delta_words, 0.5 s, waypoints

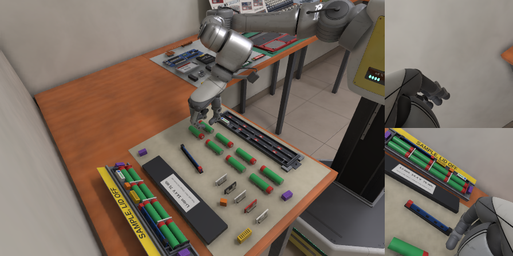R -1 467 547, -2 100 0, -88 -2 -47, 5, tips 17 36 122, 19 66 124, 7 47 80, -11 44 71. L 339 224 60, 0 100 0, 79 0 61, 104, tips 9 10 133, 25 -112 135, 6 -113 135, -11 -113 131. Base. Camera 530, -6 65 75, 100 10 0

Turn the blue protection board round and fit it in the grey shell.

R left 55 down 12 near 68 tipnear 2 cw 4 tipleft 2 close 1t500501500m500500500r500500500 L right 1 tipaway 0 B500500500
